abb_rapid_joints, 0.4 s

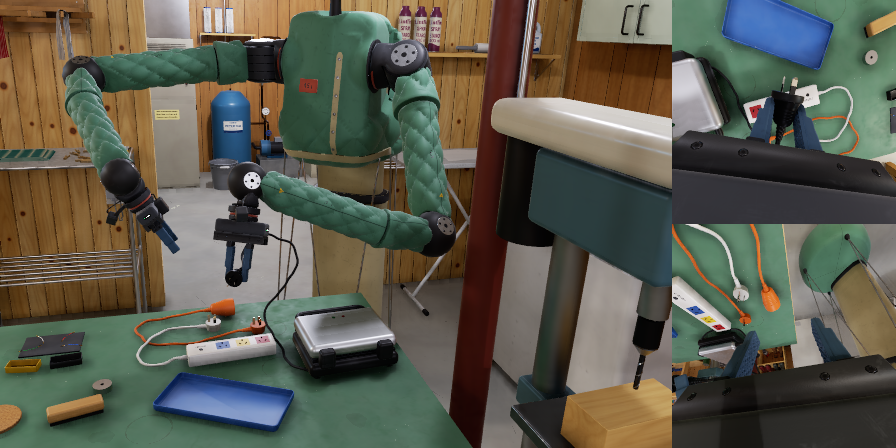R joints 85 49 -110 102 -64 63 -89, 680 -183 202, -34 41 -85, -77 -64 -1, 68. L joints 38 22 -46 104 26 -101 61, 800 75 207, 36 6 -93, 23 -97 3, 25. Torso joints 873. Camera 1806 696 727, -88 -34 -32, -37 93 3
T_ROB_R: MoveAbsJ [85.3,48.9,-109.9,102.5,-64.1,62.5,-89.1], vmax, fine, tool0;
T_ROB_R: g_MoveTo 67.8;
T_ROB_L: MoveAbsJ [38.5,22.4,-45.8,103.9,25.7,-101.0,60.6], vmax, fine, tool0;
T_ROB_L: g_MoveTo 24.8;
Set_torso [872.5];

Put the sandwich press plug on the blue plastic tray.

T_ROB_R: MoveAbsJ [89.5,53.7,-108.3,102.8,-61.1,69.1,-91.8], vmax, fine, tool0;
T_ROB_L: MoveAbsJ [43.4,17.6,-43.1,89.7,21.9,-101.5,68.4], vmax, fine, tool0;
T_ROB_L: g_MoveTo 0.0;
Set_torso [873.5];
